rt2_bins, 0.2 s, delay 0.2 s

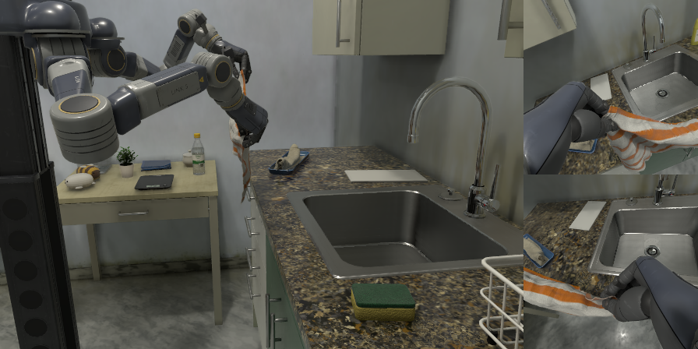R 477 -123 1137, -16 69 -70, 97 -3 -25, 0, tips 14 43 124, 22 50 126, 2 47 124, -13 47 122, -28 49 109. L 487 134 1251, 12 -35 -93, -99 0 -12, 0, tips 13 -48 124, 22 -52 126, 2 -53 127, -12 -47 122, -28 -49 109. Base. Camera 380 -1194 1334, 12 95 -27, 99 -13 -1

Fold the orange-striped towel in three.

0 128 123 134 112 106 132 253 128 128 128 128 128 128 128 128 128 128 128 128 128 128 128 126 131 104 113 131 127 255 128 128 128 128 128 128 128 128 128 128 128 128 128 128 128 128 128 128
